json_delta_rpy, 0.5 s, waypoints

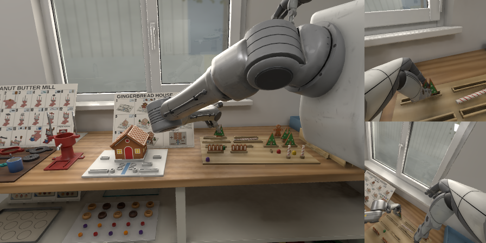R 539 -54 1395, 17 28 -94, 98 4 19, 104, tips 9 -10 133, 25 112 135, 7 113 135, -11 113 131. L 765 109 909, 2 -50 -87, -99 9 -8, 0, tips 16 -38 134, 17 -59 136, 7 -47 79, -11 -44 70. Base. Camera -309 477 1281, 95 -15 -27, -16 -99 -2

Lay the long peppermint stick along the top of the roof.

{"right": {"position": {"x": 0.1, "y": 0.0, "z": 0.0}}, "left": {"position": {"x": 0.0, "y": 0.1, "z": -0.8}, "grip": 0.06, "thumb": {"thumb_x": -1.2, "thumb_y": 5.9, "thumb_z": 0.0}, "index": {"index_x": -0.9, "index_y": -7.3, "index_z": -0.2}, "middle": {"middle_x": 0.0, "middle_y": 0.0, "middle_z": 0.1}, "ring": {"ring_x": 0.0, "ring_y": 0.0, "ring_z": 0.1}}, "base": {"forward": 0.1, "left": -0.2, "turn_left": 0.0}}
